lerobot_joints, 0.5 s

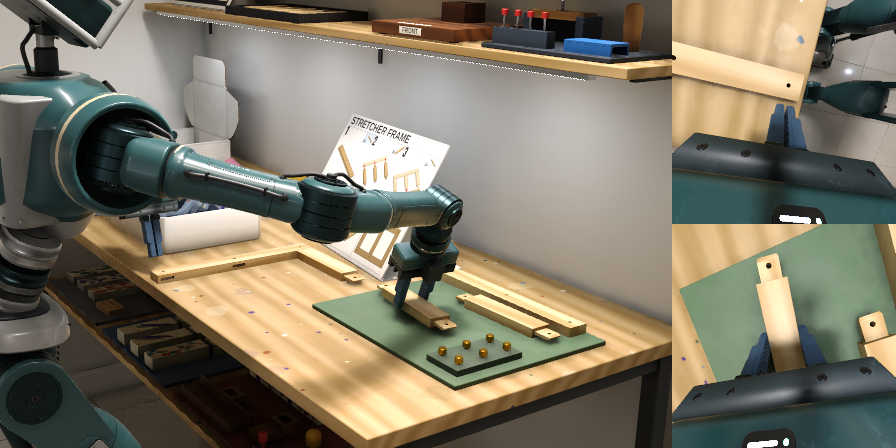R joints 73 47 -83 65 -76 70 -69, 567 -289 833, 6 40 -92, 99 -17 0, 39. L joints 18 57 -34 138 -111 91 -32, 284 177 850, -1 -30 -95, -100 4 0, 2. Torso joints 369. Base. Camera -502 -1545 1445, 56 78 -28, 81 -58 1
{"right_j1.pos": 72.9, "right_j2.pos": 47.1, "right_j3.pos": -83.1, "right_j4.pos": 64.8, "right_j5.pos": -75.7, "right_j6.pos": 70.2, "right_j7.pos": -68.5, "right_grip.pos": 35, "left_j1.pos": 17.9, "left_j2.pos": 56.6, "left_j3.pos": -33.8, "left_j4.pos": 138.4, "left_j5.pos": -111.0, "left_j6.pos": 90.5, "left_j7.pos": -32.0, "left_grip.pos": 2, "t1.pos": 368.7, "forward.pos": 0.0, "left.pos": 0.0, "turn_left.pos": 0.0}

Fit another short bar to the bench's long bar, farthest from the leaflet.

{"right_j1.pos": 75.5, "right_j2.pos": 53.8, "right_j3.pos": -83.5, "right_j4.pos": 87.5, "right_j5.pos": -79.6, "right_j6.pos": 69.1, "right_j7.pos": -52.3, "right_grip.pos": 20, "left_j1.pos": 17.8, "left_j2.pos": 56.8, "left_j3.pos": -33.7, "left_j4.pos": 138.5, "left_j5.pos": -111.0, "left_j6.pos": 90.4, "left_j7.pos": -32.0, "left_grip.pos": 6, "t1.pos": 368.8, "forward.pos": -0.1, "left.pos": 0.0, "turn_left.pos": 0.0}
